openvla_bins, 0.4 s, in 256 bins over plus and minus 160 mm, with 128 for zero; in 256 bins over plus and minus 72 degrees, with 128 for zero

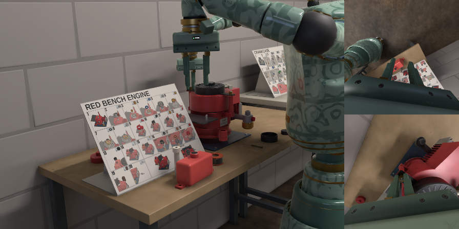R 79 -121 1663, 5 97 24, 99 -7 9, 12. L 61 -84 966, 4 97 25, -100 5 -2, 34. Base. Camera 1263, -5 -97 -24

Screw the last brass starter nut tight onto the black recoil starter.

127 128 128 127 103 122 53 128 128 128 128 128 128 80 128 128 128
